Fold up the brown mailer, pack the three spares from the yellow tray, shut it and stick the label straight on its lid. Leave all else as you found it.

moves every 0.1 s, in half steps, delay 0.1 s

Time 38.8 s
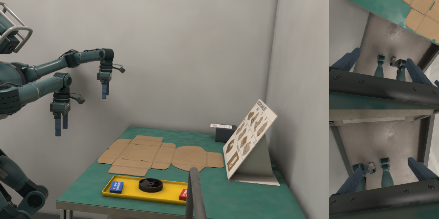C511 R399600596499600500504500400110e374556525 L430575688500600500504500400110e374531738

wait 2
R498502505503502501500
R496504514508508502500
R494504523513512507500
R494504531516516509500
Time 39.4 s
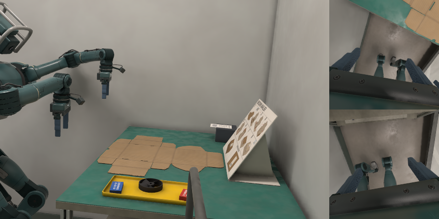C511 R399601599497600506499506400110e374557525 L430575688500600500504500400110e374531738

R491504539522520511500
R489504547525526514500
R488502554528532519500
R488496563533538523500
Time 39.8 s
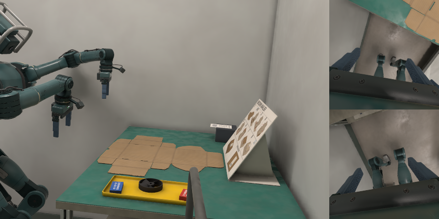C511 R396602609489596526478523405110e374560526 L430575688500600500504500400110e374531738

R489490569536542528500
R493482572539546536500
R499472573541552542500
R505464572543556550500
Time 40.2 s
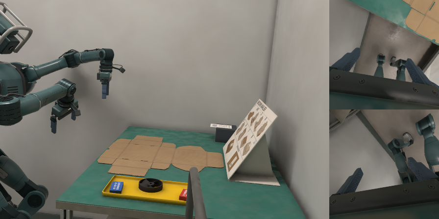C511 R395597625480580557438535429110e374566526 L430575688500600500504500400110e374531738

R514454572545560558500
R526446565544562565500
R541440555546564573500
R558438544549566583500
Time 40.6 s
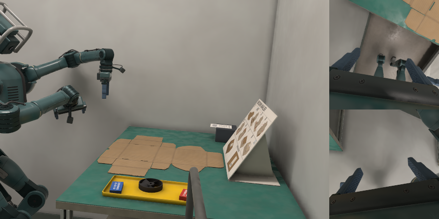C511 R400586639483545588403508477110e373573526 L430575688500600500504500400110e374531738

R576440527551566591500
R593444509554564596500
R609456487557564601500
R622474464559562607500e482540501
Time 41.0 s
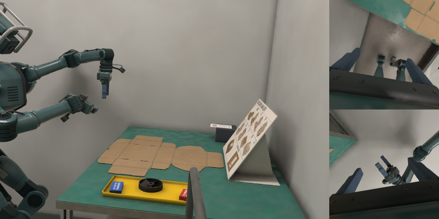C511 R420574642514505599422439514110e370580526 L430575688500600500504500400110e374531738

R630496442566562610500e479546502
R632522420570562610500e476546502
R628550400574564608500
R614578382578564603500
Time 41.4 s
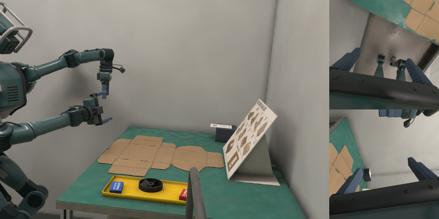C511 R449578625562490577499401488110e365589526 L430575688500600500504500400110e374531738

R595588372574566592500
R568562377556564570500
R541518399527552547500e494494492
R517492423506538533500e500486491
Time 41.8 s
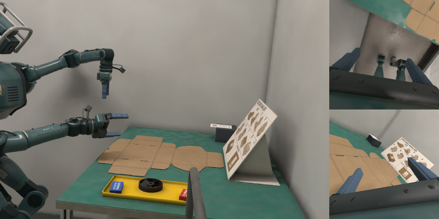C511 R465591599592508539532426441110e361593525 L430574688500600500504500400110e374531738

R501494443495528532500e503486494
R495522462479520536500e512496505
R497564486457510534500e521514527
R502598508442502531500e530532547
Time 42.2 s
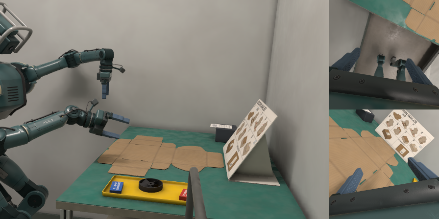C511 R465597590591537521542426448110e363593527 L430574688500600500504500400110e374531738

R499610514445500534500e533538557
R488584495476516540500e526532548
R479544468517540541500
R471520454540556540500
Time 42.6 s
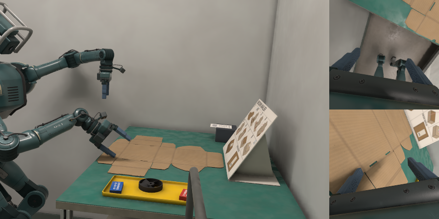C511 R463614589577564503558432454109e368600537 L430575688500600500504500400110e374531738

R466516454545560537500e505502509
R465506460542558532500e505498504
R462500468537554528500e505498504
R462500475532550526500e506500506
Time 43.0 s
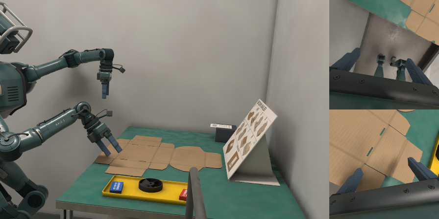C511 R455616580558582497541467415110e369600538 L430574688500600500504500400110e374531738

R464498479528544526500e506500506
R465496482524540523500e506498506
R467496486520536521500
R470498491517530518500
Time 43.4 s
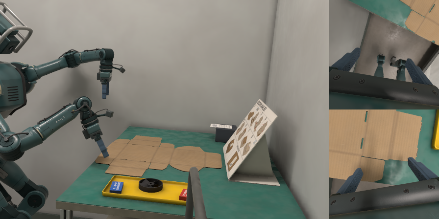C511 R447616576540591497515490402110e370600539 L430574688500600500504500400110e374531738

R476498493513524516500
R480496493509520513500
R483496493506514511500
R489498497504510507500
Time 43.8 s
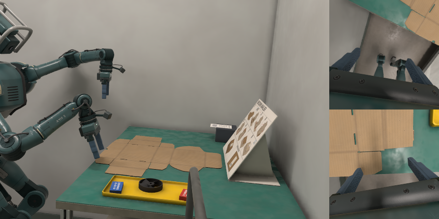C511 R442615575530595499500499400110e371600540 L430575688500600500504500400110e374531738

R495498498502506504500
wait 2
R500500500
hold
L500502500500500500489
L510514502500500496500
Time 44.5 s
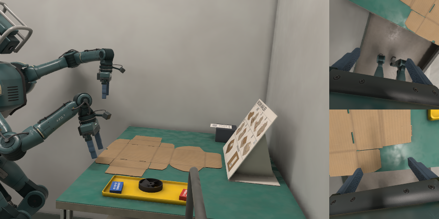C511 R441615574529596499498500400110e371600541 L430575688500600500504500400110e374531738

L520530503500502491474
L525540505500502487500
L528546505500502484477
L530548505500504484500
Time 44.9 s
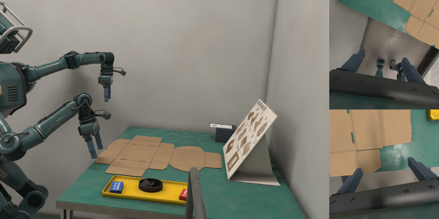C511 R441615574529596499498500400110e371600541 L434581689508600500502500400080e374535740

L530548505499504485479
L530548505499502485500
L530548505500502484479
L530548505500502484500e502516504
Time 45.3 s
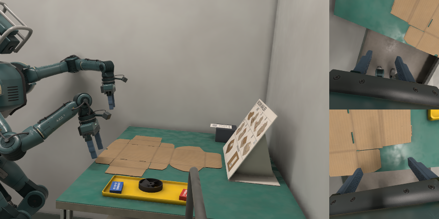C511 R441615574529596499498500400110e371600541 L441592690520598500500499400050e375541741

L530546505500504484479
L530546505499504485500
L530548505499502485479
L531548506500502484500
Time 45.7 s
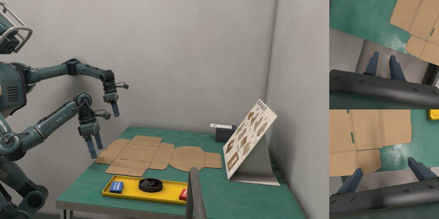C511 R441615574529596499498500400110e371600541 L448603691531595499498499400021e375545742

L528546505500504484484
L525540505500502487500
L522534504501502488500
L513520502
